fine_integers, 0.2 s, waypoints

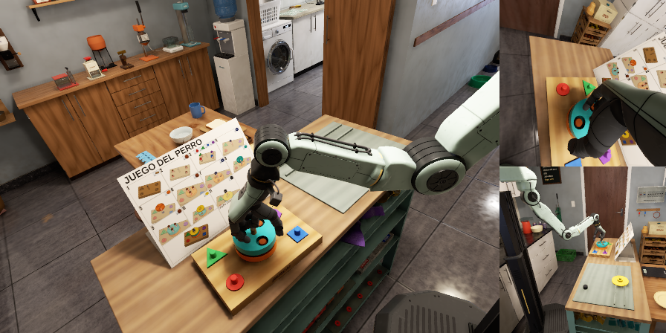R 629 266 1025, -29 -11 -95, 89 33 -31, 46, tips 20 11 148, 20 101 149, 8 52 89, -13 48 80. Base. Camera 388 665 1590, 42 -69 -59, -89 -43 -13
62882,26611,102493,-16807,-24118,3850,4644,1962,1118,14783,1991,10135,14867,808,5209,8930,-1334,4844,7979,0,0,0

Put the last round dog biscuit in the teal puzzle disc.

62951,26644,101880,-16814,-24132,3821,4562,1969,1143,14827,1985,10126,14871,809,5221,8893,-1336,4846,7823,-24,6,0
